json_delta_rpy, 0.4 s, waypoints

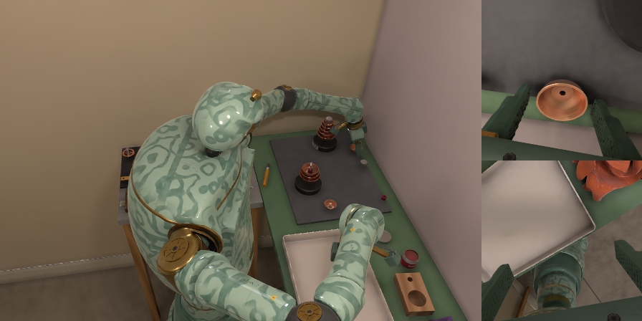R 395 -116 263, 0 0 -100, 0 -100 0, 110. L 473 641 32, 25 7 -97, -26 97 0, 66. Base. Camera 247 -686 1168, -14 71 -69, 98 19 0

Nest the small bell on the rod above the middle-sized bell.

{"right": {"position": {"x": 0.0, "y": -0.2, "z": -0.1}}, "left": {"position": {"x": 0.0, "y": 0.0, "z": 2.0}, "rotation": {"roll": 0.1, "pitch": 0.0, "yaw": 0.0}, "grip": 0.41}, "base": {"forward": 0.1, "left": -0.1, "turn_left": 0.0}}
